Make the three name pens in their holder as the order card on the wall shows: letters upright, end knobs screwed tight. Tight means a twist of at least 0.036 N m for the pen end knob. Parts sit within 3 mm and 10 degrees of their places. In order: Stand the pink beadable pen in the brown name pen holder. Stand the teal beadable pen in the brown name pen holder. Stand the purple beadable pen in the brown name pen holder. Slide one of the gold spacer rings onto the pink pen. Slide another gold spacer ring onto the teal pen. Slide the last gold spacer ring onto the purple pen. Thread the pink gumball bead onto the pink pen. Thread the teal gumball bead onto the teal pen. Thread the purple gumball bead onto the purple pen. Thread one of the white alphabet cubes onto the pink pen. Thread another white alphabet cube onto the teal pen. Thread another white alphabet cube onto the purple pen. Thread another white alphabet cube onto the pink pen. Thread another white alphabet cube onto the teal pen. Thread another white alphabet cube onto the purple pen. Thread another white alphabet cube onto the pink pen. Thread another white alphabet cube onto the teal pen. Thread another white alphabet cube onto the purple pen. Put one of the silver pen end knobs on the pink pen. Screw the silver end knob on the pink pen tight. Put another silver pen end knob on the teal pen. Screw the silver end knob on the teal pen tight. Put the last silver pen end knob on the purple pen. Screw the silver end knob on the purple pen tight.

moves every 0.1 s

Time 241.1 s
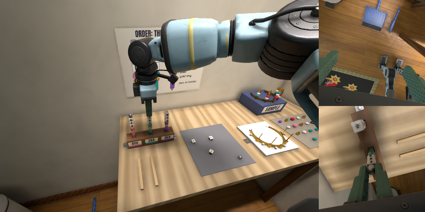C536 R491574344500600500514500401014e558507307 L382556282500600499595500531110e373504206 E482536

R500500500500500500508
hold
hold
hold
hold
hold
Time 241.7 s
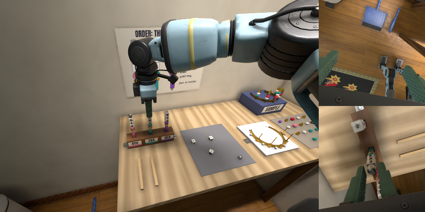C536 R491574344500600500514500401021e558507307 L382556282500600499595500531110e373504206 E482536

hold
hold
R505493498500492500500
R512488497500481500500
R521493495500468500500
R528504493499457500500e531504502
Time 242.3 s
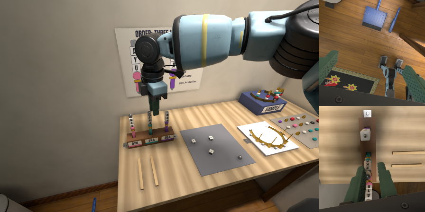C536 R497571342500600500548500412021e564507308 L382556282501600499595500531110e373504206 E482536

R531510492499452500500e534507502
R532510492500451500500e535509501
R532510492499451500500e535511500
R532510492499451500500e533512499
R531510492499451500500e533512497
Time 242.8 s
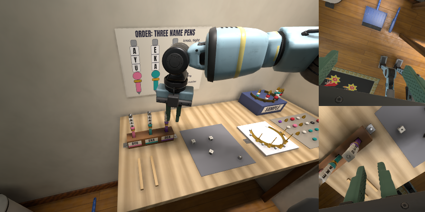C536 R515577337500600500599500485021e583512308 L382556282501600499595500531110e373504206 E482536

R531510492499450500500e533512495
R531510492500450500500e533514494
R532510492500451500500e533514492
R532510492499451500500e531514491
R531510492499450500500e530512489
